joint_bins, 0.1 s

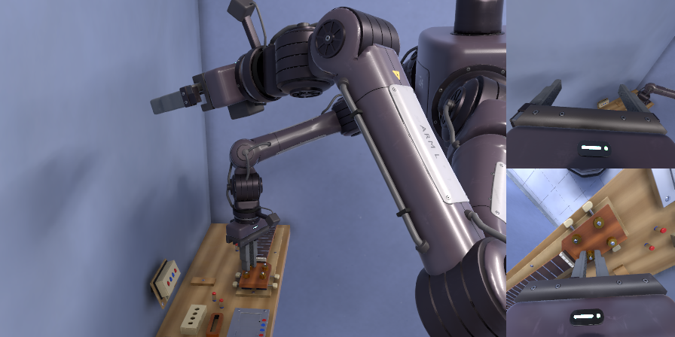R joints 46 47 -62 72 -74 -24 135, 491 -324 897, 0 0 -100, 52 86 0, 15. L joints 24 67 21 139 -67 -4 -69, 473 194 1429, 80 -53 -29, -54 -84 5, 110. Torso joints 898. Base. Camera 260 1003 1592, 15 -94 -31, -99 -15 -3

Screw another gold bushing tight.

129 127 127 127 127 128 130 0 128 128 128 128 128 128 128 255 128 128 128 128
